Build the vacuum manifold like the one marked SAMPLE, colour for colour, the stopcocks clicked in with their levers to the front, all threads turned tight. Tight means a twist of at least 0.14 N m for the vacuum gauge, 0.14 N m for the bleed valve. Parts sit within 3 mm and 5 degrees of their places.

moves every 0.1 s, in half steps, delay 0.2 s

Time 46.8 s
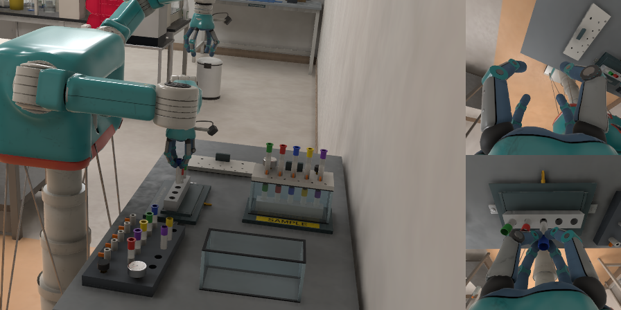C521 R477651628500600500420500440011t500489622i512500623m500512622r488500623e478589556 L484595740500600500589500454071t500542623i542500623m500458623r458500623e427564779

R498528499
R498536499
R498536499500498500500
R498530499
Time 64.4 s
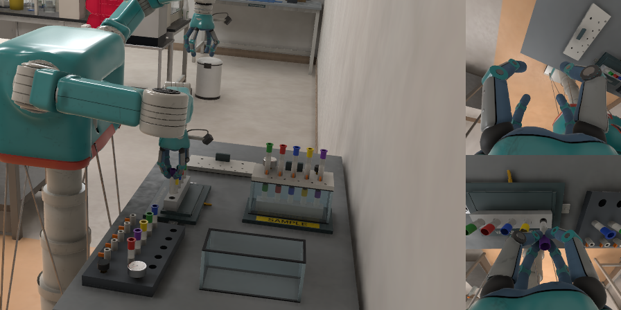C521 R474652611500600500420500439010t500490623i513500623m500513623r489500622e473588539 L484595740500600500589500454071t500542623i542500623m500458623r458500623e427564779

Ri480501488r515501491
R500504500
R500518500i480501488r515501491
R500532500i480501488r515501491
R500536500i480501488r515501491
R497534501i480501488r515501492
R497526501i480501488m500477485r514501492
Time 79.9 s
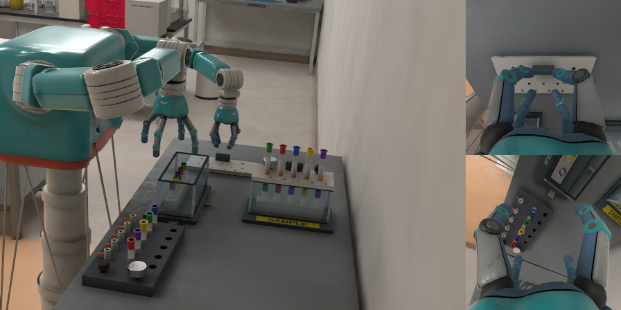C521 R473620579500600501593500464119t500434623i566500624m500566623r434500623e452571512 L510661702500600500580500560042t500528623i528500623m500473623r472500623e467601761

R484452403499514502500
R484454403499514502500
R486454404498514499500
R484454403498514499500
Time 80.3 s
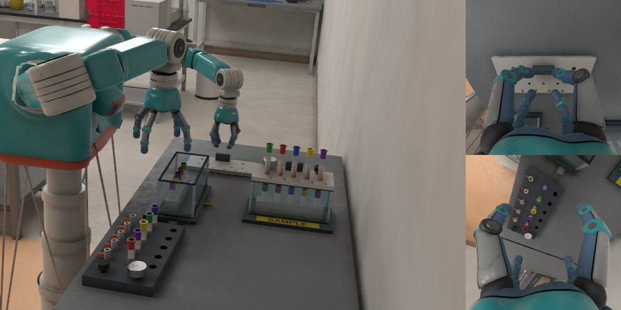C521 R470610558500600501589501455119t500434623i566500624m500566623r434500623e432567499 L510661702500600500580500560042t500528623i528500623m500473623r472500623e467601761

R484452403500514500500
R485454406500512500500
R486458410499512502500
R487466417497512501500
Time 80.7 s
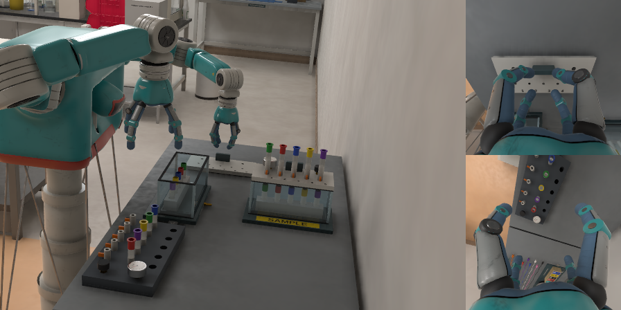C521 R467601538500600501584501446119t500434623i566500624m500566623r434500623e413564494 L510661702500600500580500560042t500528623i528500623m500473623r472500623e467601761

R490482439
R493496462
R497500483500502500500
hold
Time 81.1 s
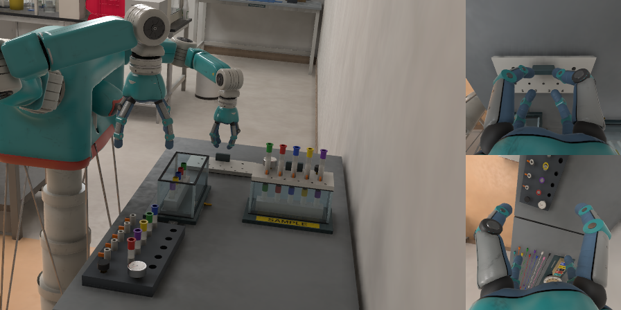C521 R465595522500600501581500441119t500434623i566500624m500566623r434500623e402562494 L510661702500600500580500560042t500528623i528500623m500473623r472500623e467601761

hold
hold
hold
L499512502
L499530502
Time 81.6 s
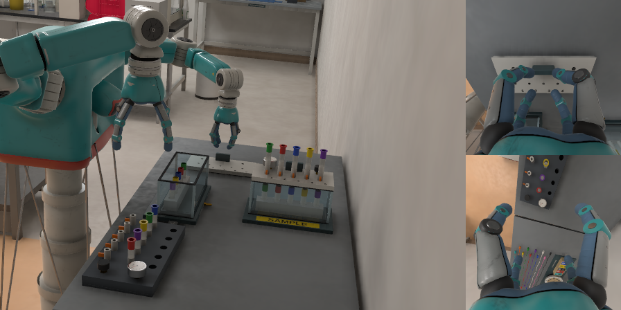C521 R465596521500600501580501440119t500434623i566500624m500566623r434500623e401562494 L510661702500600500580500560042t500528623i528500623m500473623r472500623e467601761

L499540502
L499540502
R498498499 L499532502
L497522501
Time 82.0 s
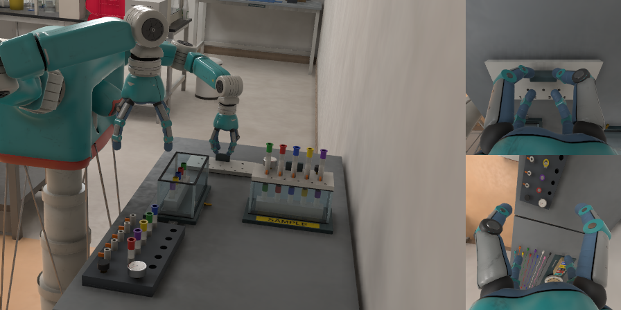C521 R465596521500600501580501440119t500434623i566500624m500566623r434500623e401562494 L510667703500600500580500560042t500528623i528500623m500473623r472500623e467604760

L498510499
hold
L500498500
hold
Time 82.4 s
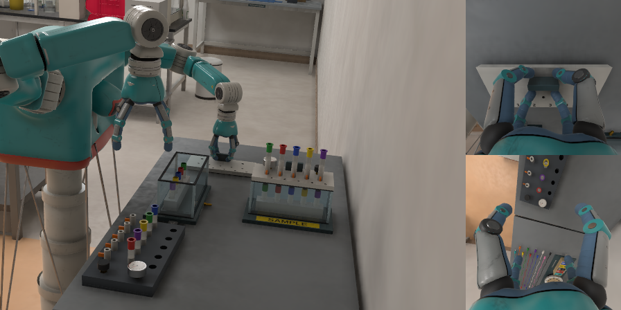C521 R465596521500600501580501440119t500434623i566500624m500566623r434500623e401562494 L510672703500600500580500560042t500528623i528500623m500473623r472500623e467607760

Lt500496500i495500500m500505500r505500500
Lt500495500i494500500
Lt500495500m500505500r506500500
Lt500495500i494500500m500506500r506500500
Lt500495500i494500500m500506500r506500500
Lt500495500i494500500m500506500r506500500
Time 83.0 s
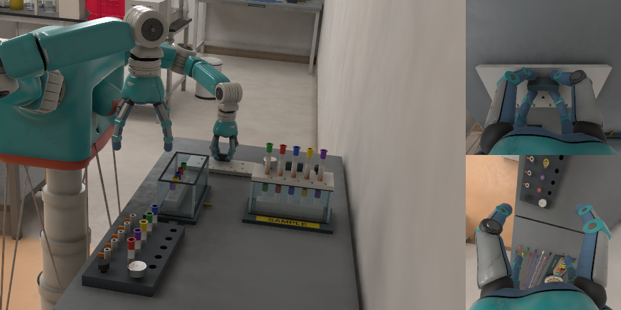C521 R465596521500600501580501440119t500434623i566500624m500566623r434500623e401562494 L510672703500600500580500560032t500523623i522500623m500477623r477500623e467607760

Lt500495500i494500500m500506500r506500500
Lt500495500i494500500m500506500r506500500
Lt500495500i498500500m500506500r506500500
Lt500494496i489500494m500511494r511500494
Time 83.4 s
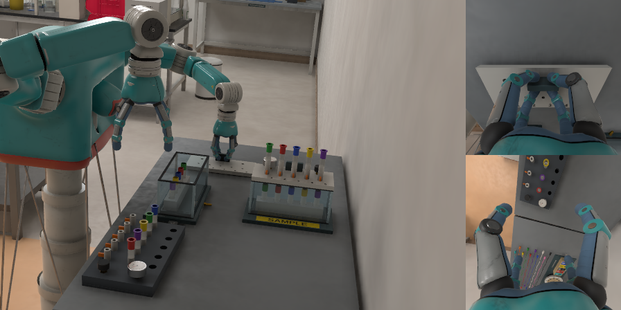C521 R465596521500600501580501440119t500434623i566500624m500566623r434500623e401562494 L510672703500600500580500560020t500517624i516500624m500484624r484500624e467607760

Lt500482488i472500481m500527481r527500481
Lt500473479i461500466m500538466r538500466
L498494499t500471478i460500463m500538464r538500464
L497476497501504498500t500473479
L496454489501510498500
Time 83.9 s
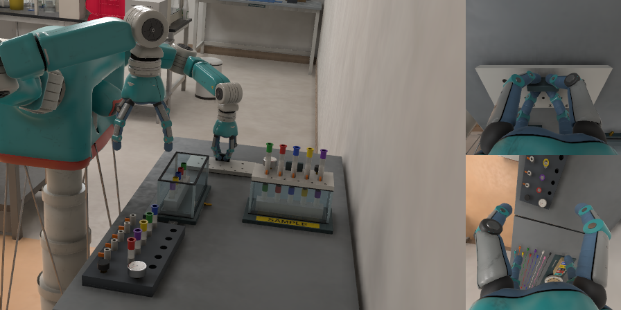C521 R465596521500600501580501440119t500434623i566500624m500566623r434500623e401562494 L510672703500600500580500560014t500514622i514500623m500487623r487500623e467607760

L492430474498524499500t500474480m500538464
L487414461498538499500r538500464
L482406452500548500500
L481406445500552500500
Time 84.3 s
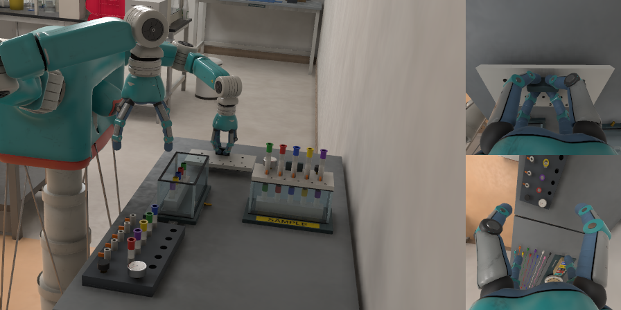C521 R465596521500600501580501440119t500434623i566500624m500566623r434500623e401562494 L509664700500600500585500553013t500513621i514500623m500487623r487500623e468603760

L478410437500552500500
L477420430500552500500
L472440417497552501500
L468462406497552501500
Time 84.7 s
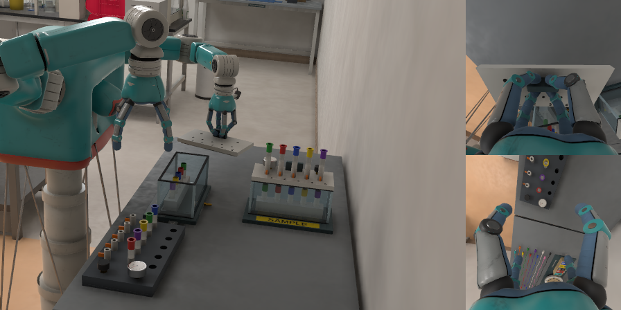C521 R465596521500600501580501440119t500434623i566500624m500566623r434500623e401562494 L505646689501600500598499519013t500513621i514500623m500487623r487500623e474596754

L464480400500552500500
L464490400500552500500
L465496398497552501500
L465496398497550501500
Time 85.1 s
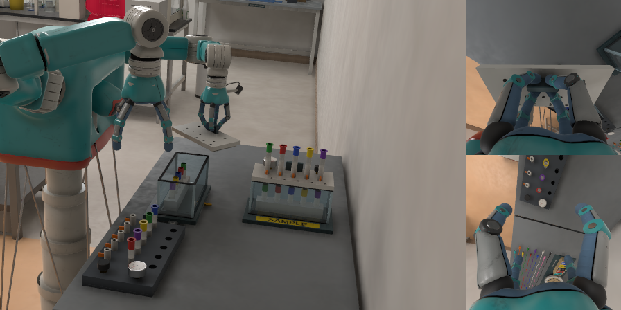C521 R465596521500600501580501440119t500434623i566500624m500566623r434500623e401562494 L499637670501600500598499480013t500513621i514500623m500487623r487500623e483594739

L465496398500550500500
L465496398500552500500
L465498403498550499500
L468500415497544501500t500475482
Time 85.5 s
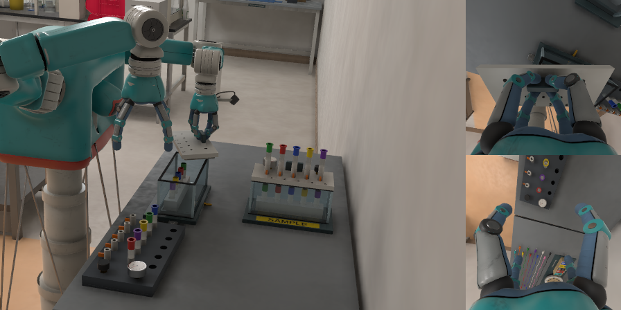C521 R465596521500600501580501440119t500434623i566500624m500566623r434500623e401562494 L491637648500600500583500445013t500513621i514500623m500487623r487500623e490594719

L477506439499530502500
L486510463500514500500
L494506484
L497498497
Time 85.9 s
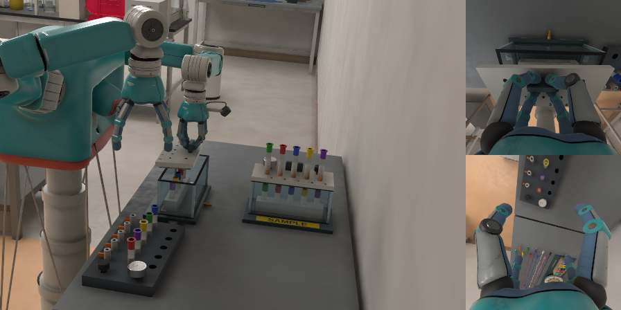C521 R465596521500600501580501440119t500434623i566500624m500566623r434500623e401562494 L485639629500600500562500422013t500513621i514500623m500487623r487500623e491594701

hold
hold
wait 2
L497496501499502502500
hold
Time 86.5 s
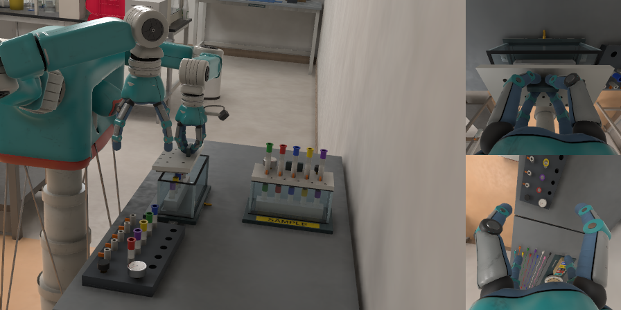C521 R465596521500600501580501440119t500434623i566500624m500566623r434500623e401562494 L485640627500600500561499421013t500513621i514500623m500487623r487500623e490595699

L498494499500500500500
Li461499463m501538463
hold
L500496500
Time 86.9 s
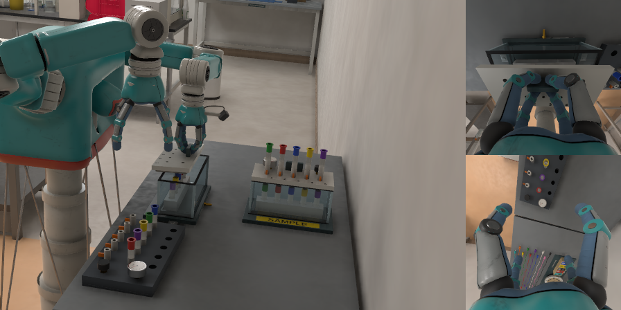C521 R465596521500600501580501440119t500434623i566500624m500566623r434500623e401562494 L485640627500600499560499420013t500513621i514500623m500487623r487500623e490595699

L510496498503500503500
L520496494504500506500
L521504492504500506500
L516512494505502504500
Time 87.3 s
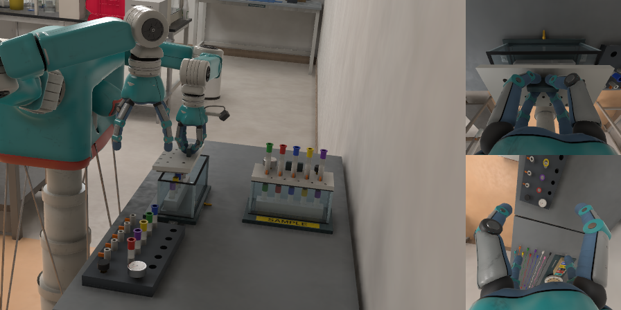C521 R465596521500600501580501440119t500434623i566500624m500566623r434500623e401562494 L486640627499600500560500420013t500513621i514500623m500487623r487500623e490595699

L508516497505502504500
L501516498503500503500
L498514499
L499510502
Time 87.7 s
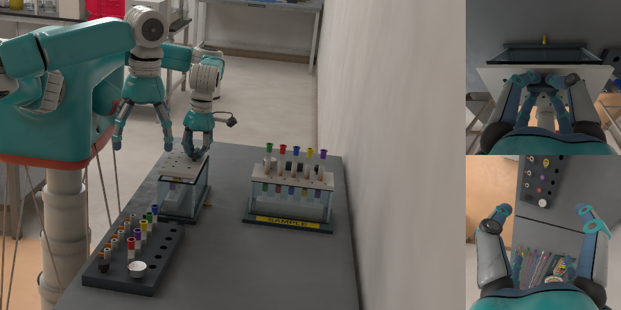C521 R465596521500600501580501440119t500434623i566500624m500566623r434500623e401562494 L489643626496600503560505420013t500513621i514500623m500487623r487500623e490596696

L497504501
hold
hold
hold
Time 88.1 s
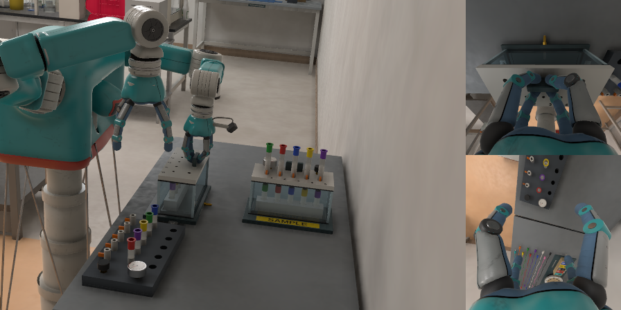C521 R465596521500600501580501440119t500434623i566500624m500566623r434500623e401562494 L489646626495600504560506420013t500513621i514500623m500487623r487500623e490597696

Lt500476483i461499462m501538462r538499463
L500496500
L500498500
L498500499
hold
L500496500
hold
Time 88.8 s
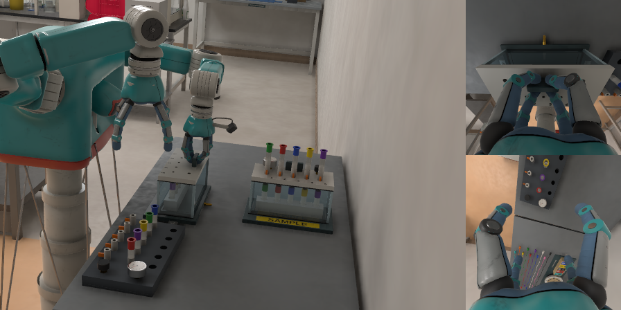C521 R465596521500600501580501440119t500434623i566500624m500566623r434500623e401562494 L489646626495600504560506420013t500513621i514500623m500487623r487500622e490597696

Li461499463m501538462r538499463
Li461499463m501538462r538499463
Li461499463m501538462r538499463
Li461499463m501538462r538499463
L497498501t500483490i470499479m501529478r529499479
L497498501500498500500t500496498i492500496m500508496r508500496
Lt500501500i501500500m500499500r499500500
Lt500502500i503500500m500498500r498500500
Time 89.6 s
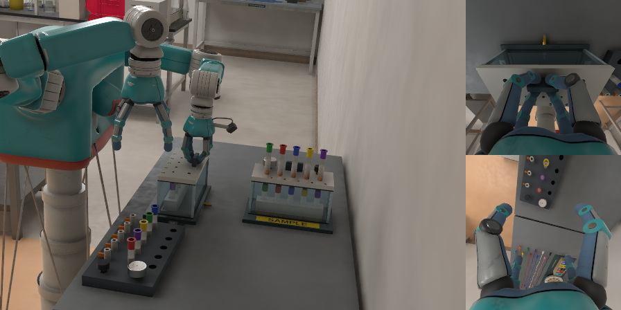C521 R465596521500600501580501440119t500434623i566500624m500566623r434500623e401562494 L489646626495600504560506420014t500513621i514500623m500486623r487500623e490597696

L500498500500502500500t500503500i503500500m500497500r497500500
Lt500505500i506500500m500494500r494500500
L500494500t500507501i507500500m500493500r493500500
L500482500t500506501i505500500m500493500r493500500
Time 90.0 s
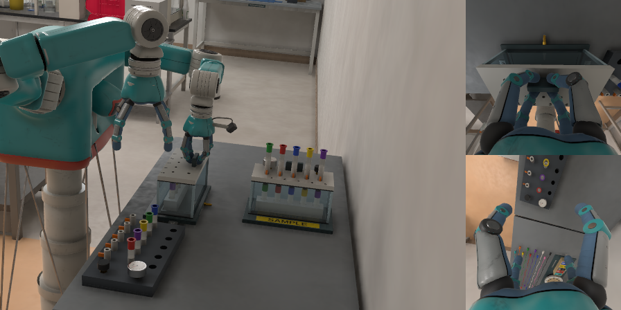C521 R465596521500600501580501440119t500434623i566500624m500566623r434500623e401562494 L489646626495600504560506420020t500517622i517500623m500483623r483500623e490597696

L498468499t500502501m500497500r496500500
L497458501r499500500
L497456501
L499464502
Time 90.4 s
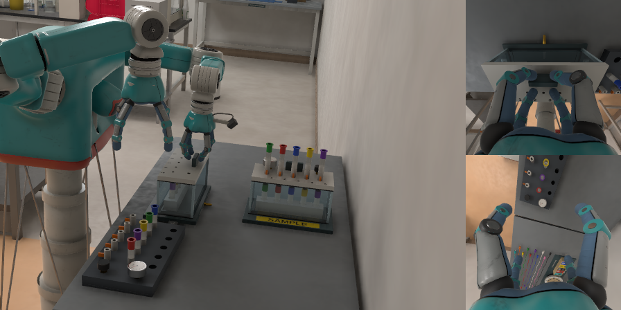C521 R465596521500600501580501440119t500434623i566500624m500566623r434500623e401562494 L489642626495600503560506420033t500523623i523500623m500477623r477500623e490596696

L500476500
L498486499t500501500
hold
hold
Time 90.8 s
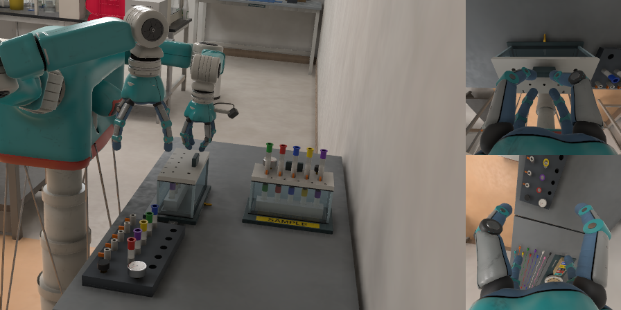C521 R465596521500600501580501440119t500434623i566500624m500566623r434500623e401562494 L490636626495600503560506420032t500522623i523500623m500477623r477500623e490592696

hold
B498500501
B488500504
L497498501 B473500509
B461500513
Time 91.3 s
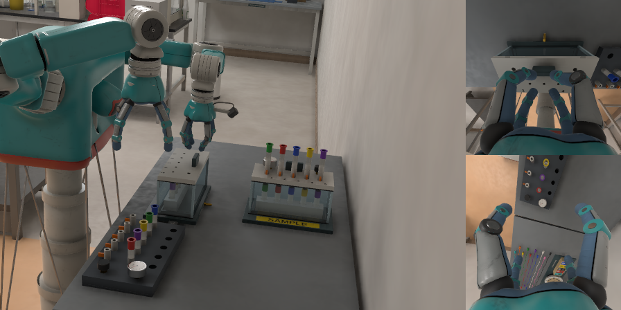C521 R465596521500600501580501440119t500434623i566500624m500566623r434500623e400562494 L489636626495600504560506420033t500523623i523500623m500477623r477500623e490591696

B459500514
B468500514
B482501510
hold
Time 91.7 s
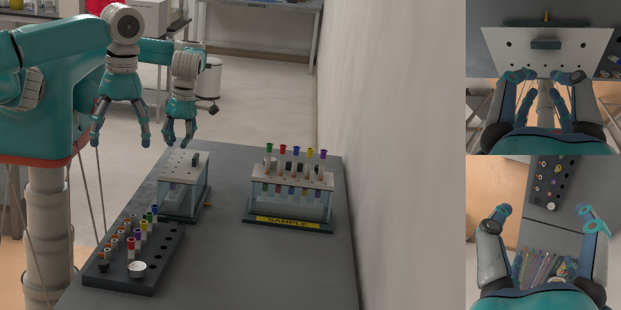C521 R452595523500600501581500442119t500434623i566500624m500566623r434500623e389562495 L474635629495600503562505421033t500523623i523500623m500477623r477500623e474591699

hold
hold
hold
hold
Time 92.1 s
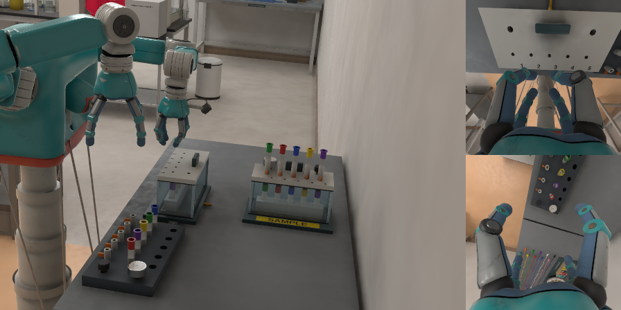C521 R452596525500600501583501444119t500434623i566500624m500566623r434500623e387562495 L472636631495600503563506423033t500523623i523500623m500477623r477500623e469591701

hold
hold
hold
hold
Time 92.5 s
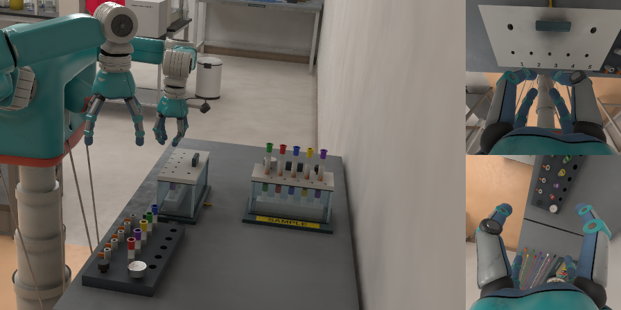C521 R451596525500600501583501444119t500434623i566500624m500566623r434500623e387562495 L471636631495600503563506423033t500523623i523500623m500477623r477500623e469591701

R503518499500496500500t500502500i499500500m500498500r502500500 L498484514e502482516 B500500500
R511542496500490500500t500510500i490500500m500490500r511500500 L497472531e503462532
R513566495500486500500t500511500i489500500m500489500r512500500 L495464555e501462555
R517582492500482500500t500510500i490500500m500489500r511500500 L493464574e498478572
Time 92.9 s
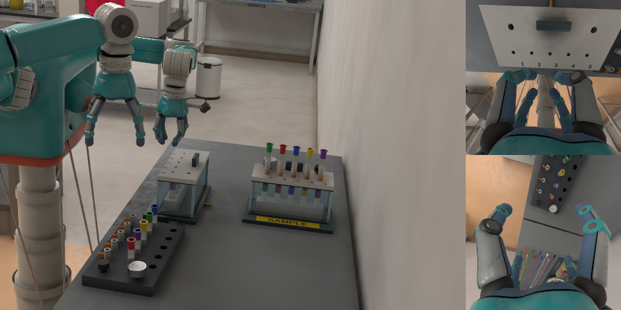C521 R451597525500600501583501445118t500434623i566500624m500566623r434500623e387562495 L471635632495600503563506423033t500523623i523500623m500477623r477500623e469590702

R521590492498478499500t500506500i490500500m500489500r511500500 L493462589498500499500
R521596492498478499500t500504500i489500500m500489500r511500500 L491464599e485474601
R521596492500478500500t500504500i489500500m500489500r511500500 L493458604e475456603
R521596492501478498500t500506500i489500500m500488500r512500500 L491458603501500498500e467460602
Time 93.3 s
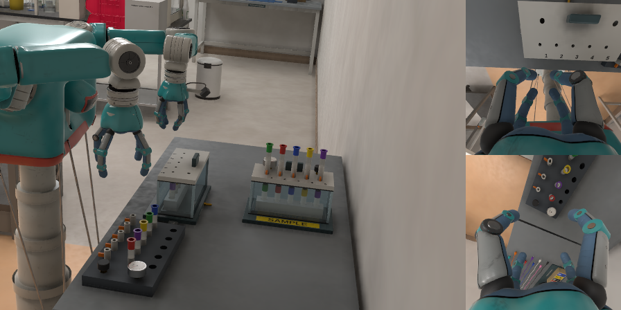C521 R455614524499600501590501456093t500446623i554500624m500553623r447500623e389565495 L469628647496600503563505422033t500523623i523500623m500477623r477500623e468584717

R521594492499478497500t500508500i489500500m500488500r512500500 L489460602
R521594492498478499500t500508500i488500500m500489500r511500500 L491460603500500500500
R519588493500480500500t500508500i495500500m500495500r505500500 L493460604498500499500
R516578494500484500500t500511500i494500500m500496500r504500500 L491460603
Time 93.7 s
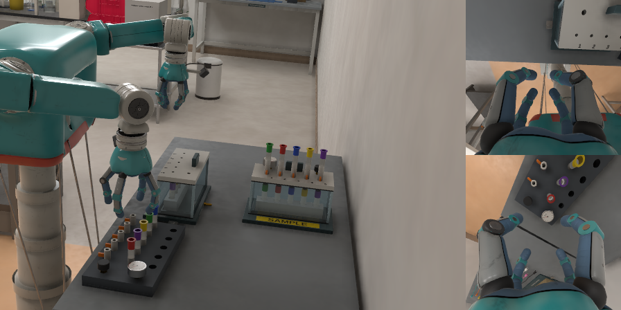C521 R460635522500600500596500471073t500453623i542500624m500540623r461500623e394570494 L468619669497600502563504422033t500523623i523500623m500477623r477500623e462576739

R511556496498490499500t500505499i491500498m500491498r509500498 L489460602
R503534497498494499500t500520494i469500488m500470488r529500488 L492460601500500500500
R500514500t500503499i497500499m500497499r502500499 L493460602
Rt500501501i507500502m500507502r492500502 L491460603501500498500
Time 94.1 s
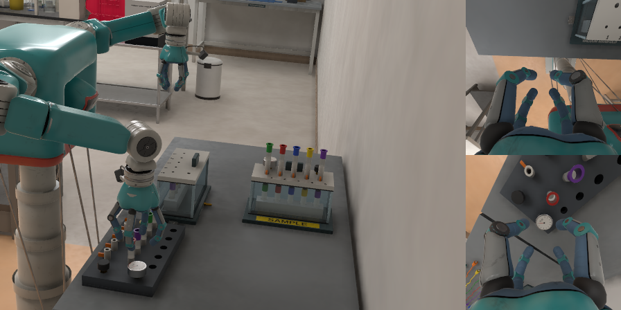C521 R464652521499600500598501482055t500464623i533500624m500532623r468500623e400577493 L466611691498600501563502422033t500523623i523500623m500477623r477500623e448573759

L491460603501500498500
R498498499 L492460601498500499500
L493458604
Ri501500500m500502500 L491460603
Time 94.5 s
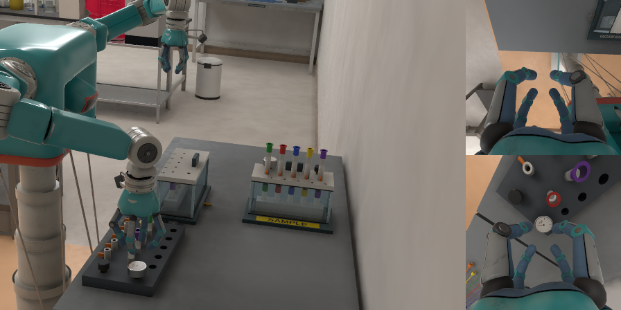C521 R464655521500600500599500484047t500468623i529500623m500528622r471500622e401578493 L464603713499600501563501422033t500523623i523500623m500477623r477500623e430569773

L492464595501500498500
L494470587499500497500
L495486566
L495498540
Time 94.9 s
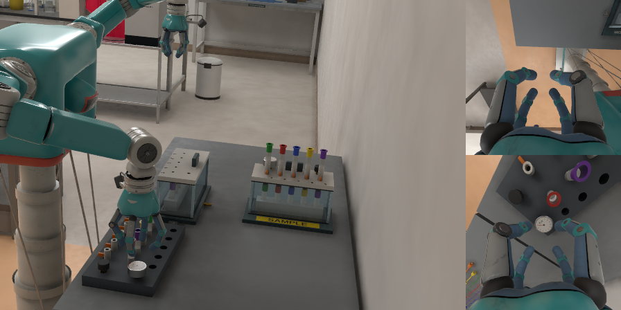C521 R464655521500600500599500484051t500468623i532500623m500532623r468500623e401578493 L463595735499600500563500422033t500523623i523500623m500477623r477500623e411565780

L498502519
hold
hold
hold
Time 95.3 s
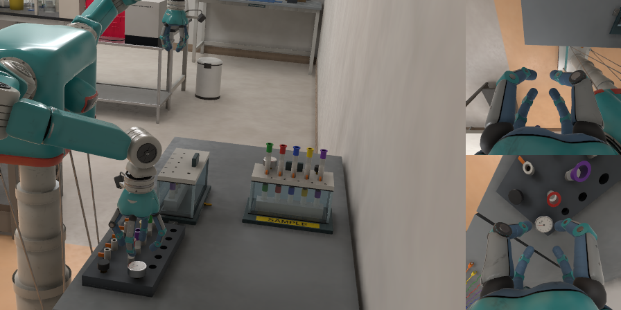C521 R464655521500600500599500483051t500468623i532500623m500532623r468500623e401578493 L462594745500600499563500422033t500523623i523500623m500477623r477500623e403563781

R499514502
R501534503501500498500
R499548502
R497550501
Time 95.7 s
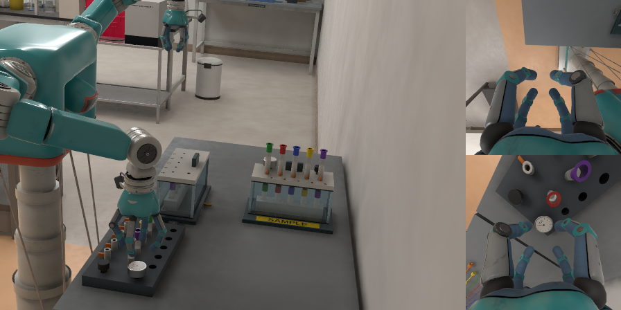C521 R464656521500600500599500483051t500468623i532500623m500532623r468500623e401578493 L462594745500600500563500423033t500523623i523500623m500477623r477500623e403563781

R497540501
R500528500
hold
R498502499
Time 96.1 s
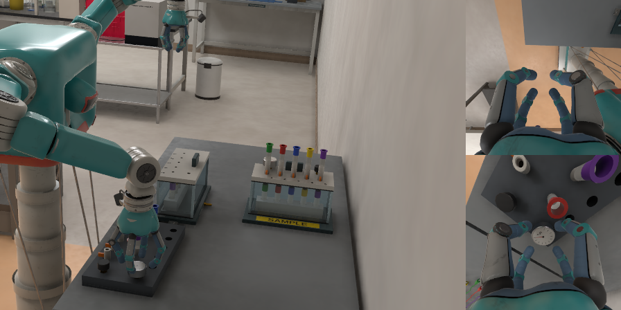C521 R464666521500600500599500483051t500468623i532500623m500532623r468500623e403583493 L462594745500600500563500422033t500523623i523500623m500477623r477500623e403563781

hold
hold
Rt500505500i495500500m500495500r505500500
hold
Rt500505500i495500500r505500500
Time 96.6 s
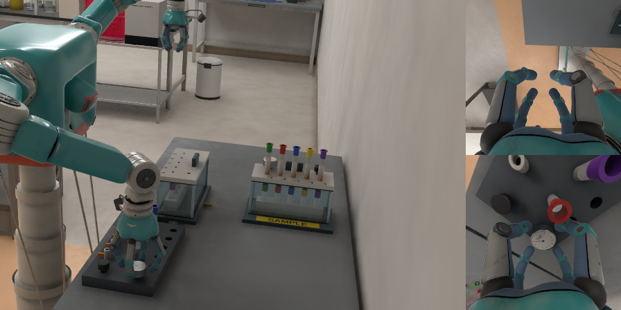C521 R464668521501600500599500483051t500468623i532500623m500532623r468500623e404584493 L462594745500600500563500422033t500523623i523500623m500477623r477500623e403563781

Rt500505500i495500500m500495500r505500500
Rt500505500i495500500m500495500r505500500
Rt500505500i495500500m500495500r505500500
Rt500501500i498500500m500499500r501500500
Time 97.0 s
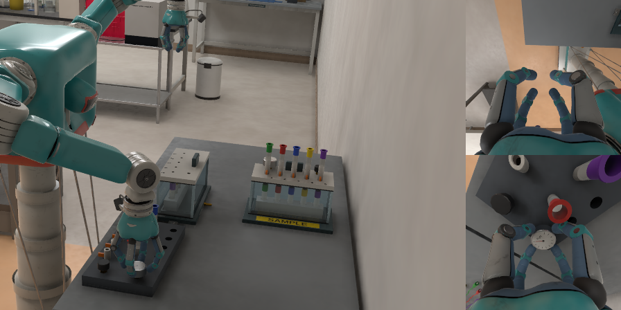C521 R464668521501600500599500483039t500474623i526500623m500527623r474500623e404584493 L462594745500600500563500422033t500523623i523500623m500477623r477500623e403563781

Rt500506498i491500497m500491497r509500497
Rt500511495i484500493m500484493r516500493
Rt500515493i479500490m500479490r521500490
R500486500m500480491
R500466500t500513494i481500491
R500438504
R501416513502498501500
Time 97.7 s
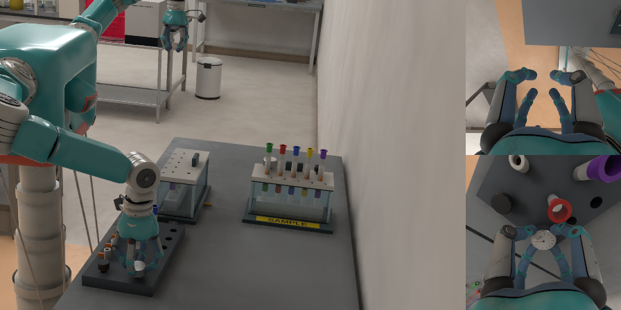C521 R464667521500600500599500483034t500477623i523500623m500525623r476500623e404584493 L462594745500600500563500422033t500523623i523500623m500477623r477500623e403563781

R508412532502494501500
R514424561500486500500e523484508
R519444585500482500500e546496514
R521464599500480500500e565510521
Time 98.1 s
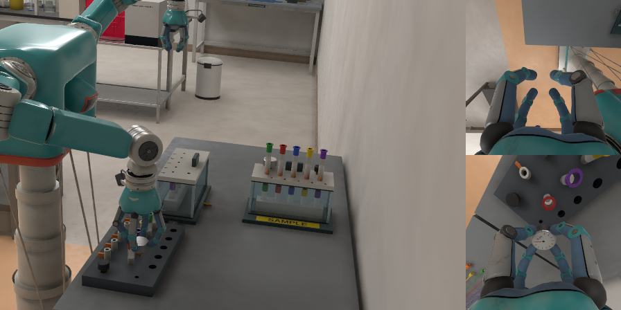C521 R465652524500600501599500485034t500477623i523500623m500525623r476500623e402578493 L462594745500600500563500423033t500523623i523500623m500477623r477500623e403563781

R523476605500480500500e574520525
R525478606500480500500e580520532
R522478607500480500500e581514539
R522480607500480500500e583510549
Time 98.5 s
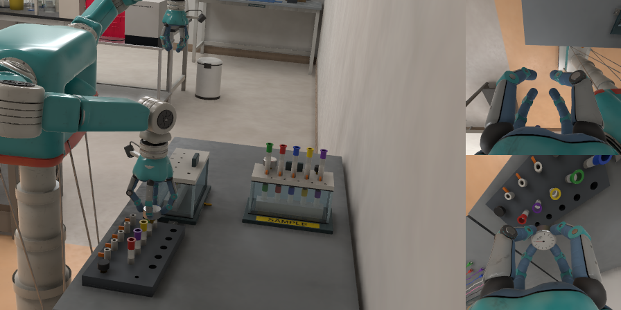C521 R470643544500600500600500500034t500477623i523500623m500525623r476500623e414579497 L462594745500600500563500423033t500523623i523500623m500477623r477500623e403564781

R522480607502480501500
R522478607502480501500
R523476605500480500500
R523478605500480500500
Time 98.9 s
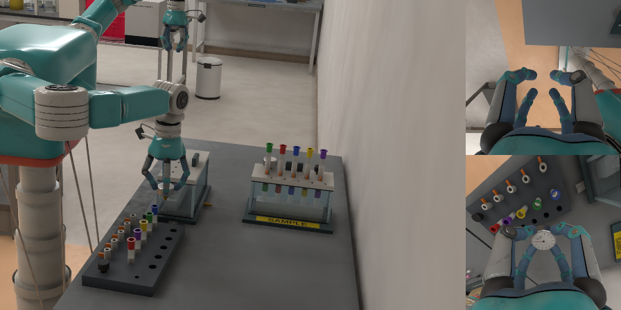C521 R474640567500600500599500515034t500477623i523500623m500525623r476500623e432582507 L462594745500600500563500423033t500523623i523500623m500477623r477500623e403564781

R523478605501480498500
R522478607501480498500
R523478605500480500500
R522478607500480500500
